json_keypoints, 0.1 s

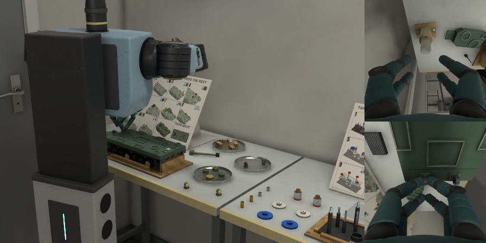R 415 157 878, 6 25 -97, -96 29 2, 1, tips 18 -8 131, 19 9 131, -19 7 131, -19 -7 131. L 531 366 937, -24 10 -97, -39 -92 0, 48, tips 19 32 131, 19 -32 131, -19 -32 131, -19 31 131. Base. Camera -1081 -774 1449, 87 39 -30, 41 -91 0
{"right": {"points": [408.2, 127.5, 994.4, 425.1, 154.0, 878.1, 405.0, 160.2, 878.5], "thumb": [18.3, -8.4, 130.7], "index": [18.6, 8.8, 131.1], "middle": [-18.6, 6.8, 130.5], "ring": [-18.6, -6.8, 130.5]}, "left": {"points": [559.0, 354.0, 1053.0, 517.7, 335.1, 937.0, 543.9, 397.3, 937.1], "thumb": [18.6, 31.8, 131.3], "index": [18.6, -31.9, 130.9], "middle": [-18.6, -31.7, 130.7], "ring": [-18.6, 31.5, 130.7]}, "base": [0.0, 0.0, 0.000]}

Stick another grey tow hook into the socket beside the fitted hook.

{"right": {"points": [408.4, 126.0, 993.5, 428.6, 151.4, 877.2, 401.5, 159.7, 877.7], "thumb": [18.3, -13.6, 130.7], "index": [18.6, 12.9, 131.2], "middle": [-18.6, 11.0, 130.4], "ring": [-18.6, -11.0, 130.4]}, "left": {"points": [559.3, 353.9, 1053.0, 517.9, 334.7, 937.0, 544.3, 397.4, 937.1], "thumb": [18.6, 32.0, 131.3], "index": [18.6, -32.4, 131.7], "middle": [-18.6, -31.5, 130.7], "ring": [-18.6, 31.4, 130.7]}}
